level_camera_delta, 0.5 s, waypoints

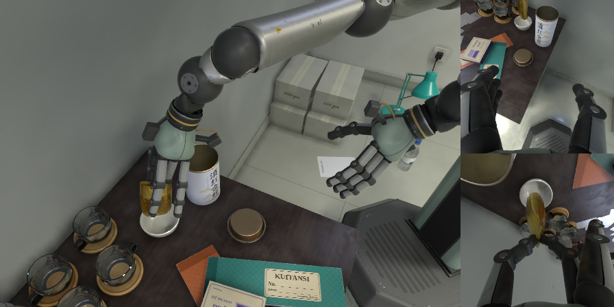R -154 546 429, -45 87 -19, 41 1 -91, 0, tips 0 -7 145, 23 88 141, 0 9 148, -23 78 145. L 216 530 466, -72 69 8, 11 0 99, 124, tips 0 72 145, 23 -70 147, 0 -70 147, -23 -70 147. Camera 719, 0 74 67, 100 0 0

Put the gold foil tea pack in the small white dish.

R498505499500503501500t500515493i500501500m500477488r500499500 L500500501500500500501t500500500i500501500m500500500r500500500
